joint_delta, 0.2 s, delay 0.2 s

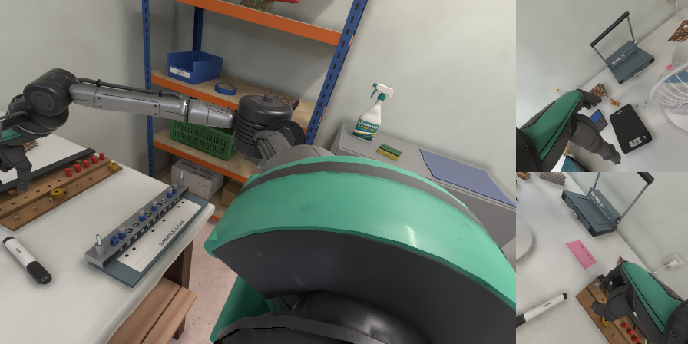R joints 95 67 -83 95 81 -51 9, 618 -300 864, 3 2 -100, 94 35 4, 15, tips 15 26 124, 15 68 126, 6 43 74, -10 40 66, -21 40 59. L joints 103 53 -45 106 73 -108 41, 516 242 1132, 0 0 -100, -100 0 0, 96, tips 15 12 123, 21 -106 124, 4 -106 125, -13 -107 122, -28 -104 102. Torso joints 165. Base. Head -72 30. Camera 129 -86 1225, 15 -82 -55, -93 -31 22

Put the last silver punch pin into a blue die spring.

R470385498338505542443501t500500500i500500500m500500500r500500499l500500500 L502499501500501498500500 B500500500 E500500
